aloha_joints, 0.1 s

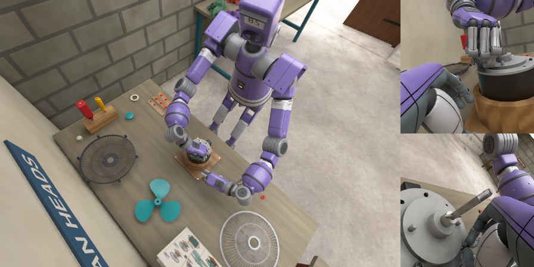R joints 75 0 -51 57 85 -84 -94, 484 123 130, 10 26 -96, -65 74 13, 0, tips 17 35 106, 19 55 108, 7 43 71, -10 41 62. L joints 52 33 -18 58 103 -84 -65, 497 204 88, -18 -54 -82, -49 78 -40, 46, tips 15 -16 124, 24 -77 126, 6 -77 126, -10 -40 66. Torso joints 483. Base. Camera 804 340 1040, -41 -31 -86, -70 71 8
[0.899, 0.581, -0.321, 1.006, 1.803, -1.460, -1.138, 0.48, 0.015, -0.016, 0.124, 0.024, -0.077, 0.126, 0.006, -0.077, 0.126, -0.010, -0.040, 0.066, 1.306, -0.002, -0.884, 0.987, 1.477, -1.472, -1.639, 0.00, 0.017, 0.035, 0.106, 0.019, 0.055, 0.108, 0.007, 0.043, 0.071, -0.010, 0.041, 0.062, 0.483, 0.000, 0.000, 0.000]

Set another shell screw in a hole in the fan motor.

[0.899, 0.581, -0.321, 1.006, 1.803, -1.460, -1.138, 0.48, 0.015, -0.016, 0.124, 0.024, -0.077, 0.126, 0.006, -0.077, 0.126, -0.010, -0.040, 0.065, 1.304, -0.006, -0.885, 0.974, 1.476, -1.468, -1.649, 0.00, 0.017, 0.036, 0.106, 0.019, 0.054, 0.107, 0.007, 0.043, 0.071, -0.010, 0.041, 0.062, 0.483, 0.000, 0.000, 0.000]
